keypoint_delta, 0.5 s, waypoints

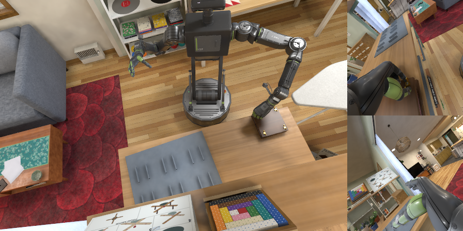R -336 1015 770, 56 8 -83, -77 -32 -55, 96, tips 15 -12 123, 21 106 124, 4 106 125, -13 107 122, -28 104 102. L 374 1315 558, 0 100 -1, 86 0 51, 7, tips 15 -31 125, 15 -62 126, 7 -43 74, -10 -40 66, -22 -39 59. Base. Camera 2226, -12 91 40, 99 14 0

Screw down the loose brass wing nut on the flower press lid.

R500500499 L499501499497499476504500525t499499500i501504499m500500499r500500500l500500500 B500500500
